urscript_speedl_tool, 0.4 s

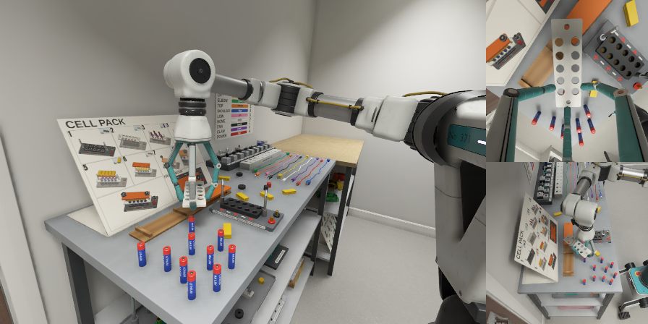R -111 235 486, -1 100 0, 94 0 -33, 55, tips 0 -33 199, 32 19 199, -27 16 199. Base. Camera 325, 1 27 96, 100 -5 0

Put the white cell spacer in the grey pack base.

speedl(in_tool([0.068, 0.178, -0.042, 0.00, 0.00, -1.17]), a=5)
rq_move(197)
set_thumb([0.000, 0.000, 0.000])
set_index([0.000, 0.000, 0.000])
set_middle([-0.003, 0.000, 0.000])
set_base([0.000, 0.000, 0.000])
